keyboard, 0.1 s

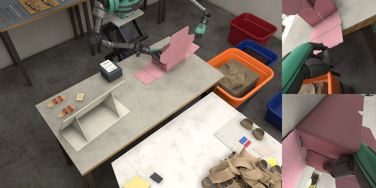R 172 1278 1401, 58 42 -70, 77 2 64, 0, tips 16 40 124, 17 51 125, 6 45 62, -10 43 56, -22 42 51. L 472 1322 1743, -2 100 -2, 55 3 83, 0, tips 33 -78 95, 27 -101 124, 5 -40 64, -10 -38 58, -22 -38 54. Base. Camera 1341, 1 76 65, 100 -1 0

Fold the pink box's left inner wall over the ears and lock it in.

L> a2 r3 s2 k4 j2 index 0 -1 0
